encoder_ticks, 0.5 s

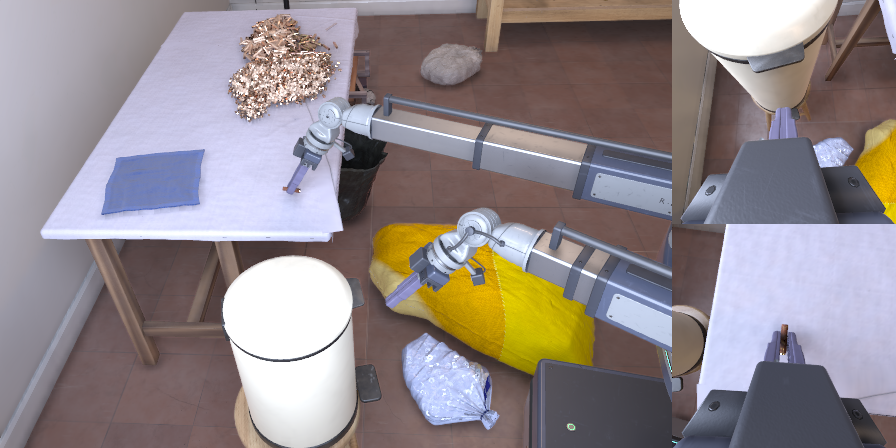R joints 13 180 212 15 -63 -29, 938 -318 664, 49 12 -87, 22 -98 -2, 9. L joints -24 19 50 -26 -61 44, 623 13 685, 60 15 -78, 23 -97 0, 0. Torso joints 382. Camera 493 766 1568, 22 -71 -66, -97 -25 -5
2195,180,212,2216,1326,1723,9,1774,19,50,1753,1360,2554,0,382

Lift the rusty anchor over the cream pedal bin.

2208,142,174,2485,1436,1530,0,1774,19,50,1753,1360,2554,0,382
